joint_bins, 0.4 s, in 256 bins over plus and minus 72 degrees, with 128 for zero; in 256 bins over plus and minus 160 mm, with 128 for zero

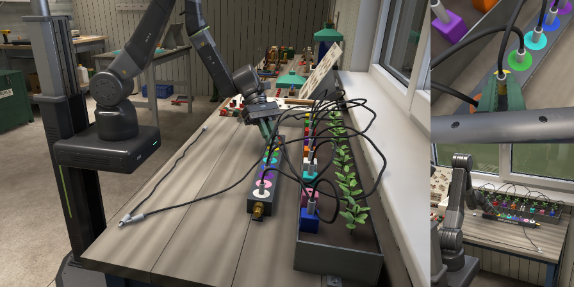R joints -8 45 106 -88 37 136, 618 -62 909, 45 -54 -71, -76 -64 0, 11. Torso joints 452. Base. Camera 678 -957 1278, -23 89 -39, 97 25 -1

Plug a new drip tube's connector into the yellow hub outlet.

128 128 128 128 128 128 50 128 128 128 128
